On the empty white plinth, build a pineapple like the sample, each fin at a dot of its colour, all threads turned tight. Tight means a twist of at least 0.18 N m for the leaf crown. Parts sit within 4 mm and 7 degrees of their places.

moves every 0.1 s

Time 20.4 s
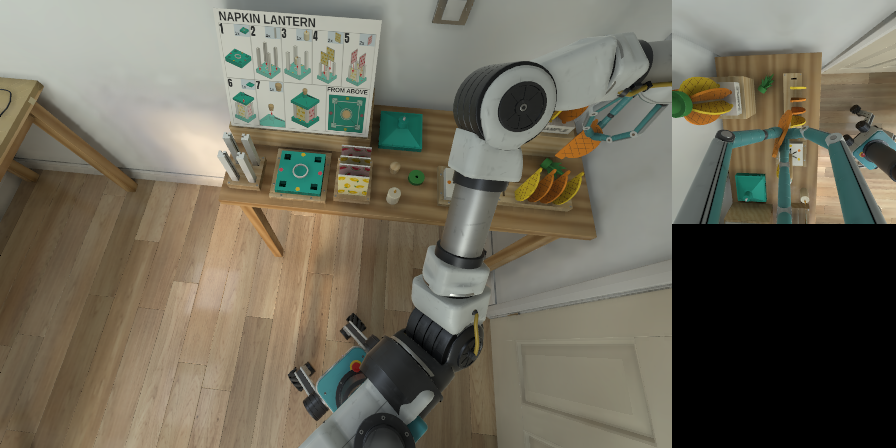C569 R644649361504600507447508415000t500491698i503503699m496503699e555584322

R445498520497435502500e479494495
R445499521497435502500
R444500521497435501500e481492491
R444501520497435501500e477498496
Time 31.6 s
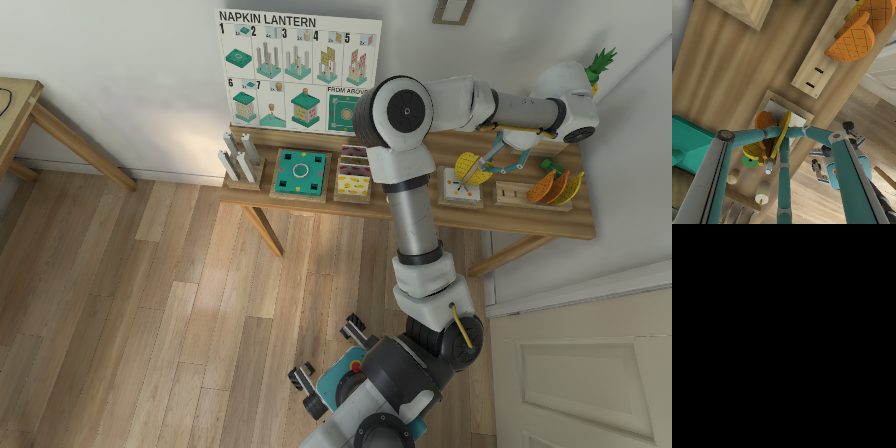C569 R606690364498600503488502401004t500489700i506504698m495504698e523598329

R500499499t500499500i502501500m498501500
R500497498t500495500i506503500m493503500
R500492497t500494500i507504501m492504501
R500477498t500496500
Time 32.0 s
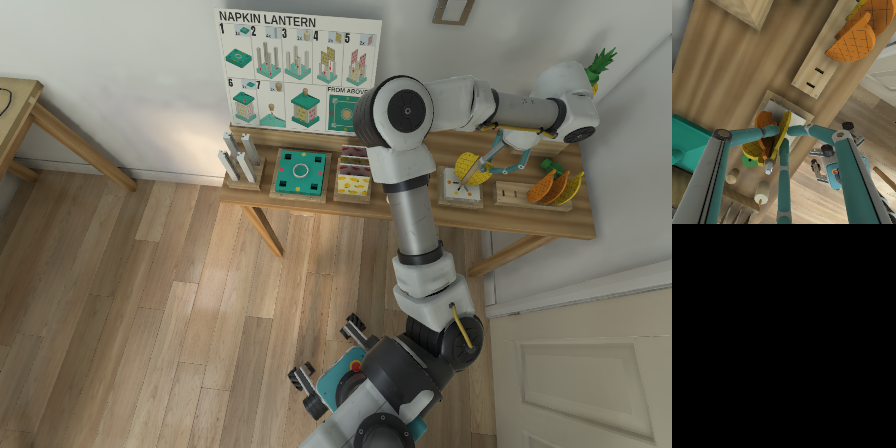C569 R606690363498600503489502401012t500485700i510506698m490506698e523598328

R503462498500504500500
R515455495500518500500i501500501
R530456491499535499500
R543470488499549500500
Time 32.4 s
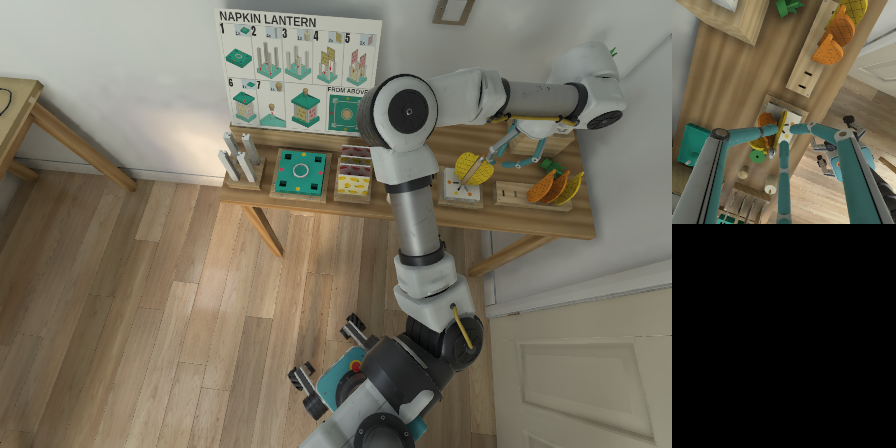C569 R610678363499600503473502404021t500483700i514508699m486508699e525596328

R551484486498558500500
R554495485498562500500
R556499484498564500500
R556501484499564500500
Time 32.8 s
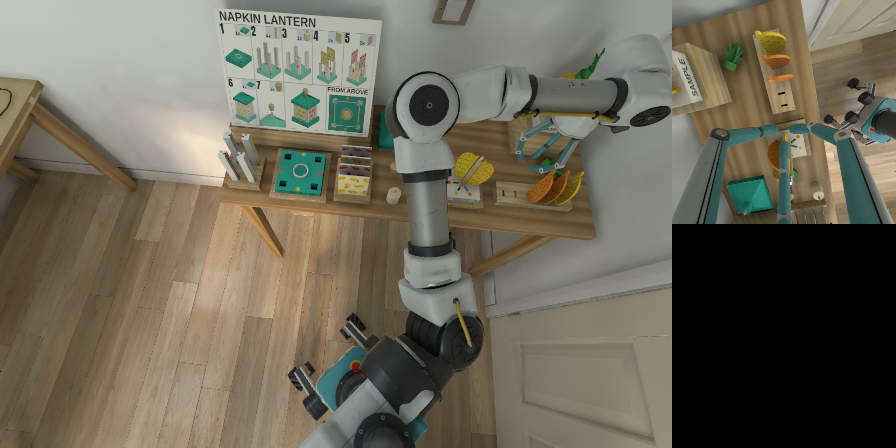C569 R625674359500600501425501434021t500483700i514508699m486508699e537604336

R555505484499562500500
R546519486499553500500
R535534489499541500500
R521543493500525500500
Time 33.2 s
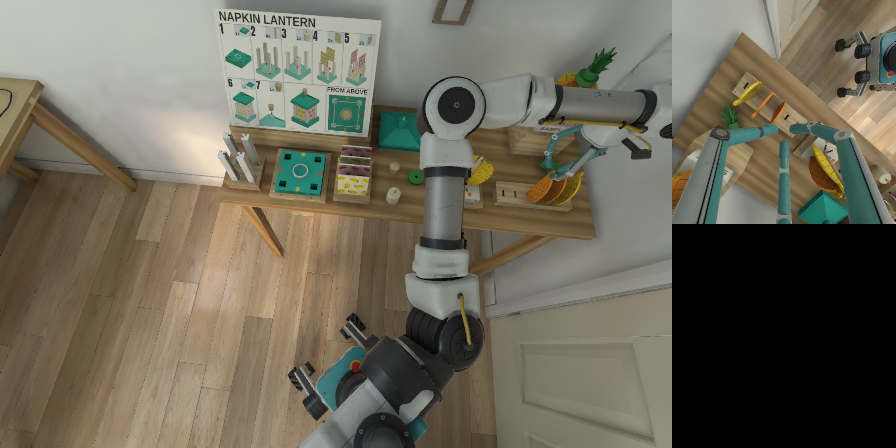C569 R641678355500600500400500494021t500483700i514508699m486508699e551613342

R510544495
R503531497
R500517497
hold
